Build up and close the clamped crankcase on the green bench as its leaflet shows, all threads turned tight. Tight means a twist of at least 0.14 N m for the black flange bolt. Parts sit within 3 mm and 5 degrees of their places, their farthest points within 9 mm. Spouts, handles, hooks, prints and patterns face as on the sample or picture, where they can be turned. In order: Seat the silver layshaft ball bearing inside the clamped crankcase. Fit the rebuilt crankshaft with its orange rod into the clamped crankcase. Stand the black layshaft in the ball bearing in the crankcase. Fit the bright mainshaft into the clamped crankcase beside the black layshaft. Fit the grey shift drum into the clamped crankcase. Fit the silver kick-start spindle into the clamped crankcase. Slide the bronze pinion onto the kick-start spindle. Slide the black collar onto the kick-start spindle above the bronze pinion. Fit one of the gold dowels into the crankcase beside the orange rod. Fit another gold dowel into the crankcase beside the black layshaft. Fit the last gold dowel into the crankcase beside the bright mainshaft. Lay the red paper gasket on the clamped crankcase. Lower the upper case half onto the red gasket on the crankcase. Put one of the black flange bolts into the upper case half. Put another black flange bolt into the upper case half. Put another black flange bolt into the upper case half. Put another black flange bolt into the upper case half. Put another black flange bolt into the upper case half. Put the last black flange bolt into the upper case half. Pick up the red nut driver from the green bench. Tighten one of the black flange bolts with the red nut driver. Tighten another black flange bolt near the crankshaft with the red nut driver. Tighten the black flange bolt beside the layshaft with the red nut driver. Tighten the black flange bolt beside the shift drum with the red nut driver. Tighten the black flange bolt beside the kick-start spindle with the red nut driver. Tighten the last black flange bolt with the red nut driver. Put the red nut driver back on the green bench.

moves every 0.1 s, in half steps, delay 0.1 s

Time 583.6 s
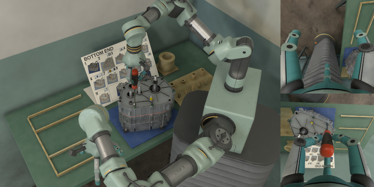C545 R492730509500600500401500488031t500477646i521512646m480512647e537672563 L463745412500600500414500552142t500582646i571459647m429459647e498703354

Rt500503498i495497497m506497497
Rt500507497i489494495m511494495
Rt500510496i486492493m514492493
Ri487493494
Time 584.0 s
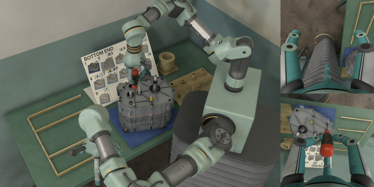C545 R492730509500600500401500484028t500478646i519511646m482510646e537672563 L463746412500600500414500552142t500582646i571459647m429459647e498703354

Rt500506498i492496496m508496496
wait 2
R504496501500550500500
R504496501500600500500
R504496501499642502500
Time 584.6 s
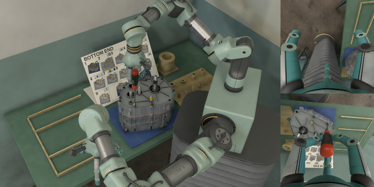C545 R492730509500600500400500494028t500478646i520511646m482511646e537672563 L463745413500600500414500552142t500582646i571459647m429459647e498703354

R502496501499658502500t500507498i490495496m509494496
R504496501499664502500t500508497i488494495m511493495
R504496501499666502500t500509496i487493494m512493494
R504496501499668502500
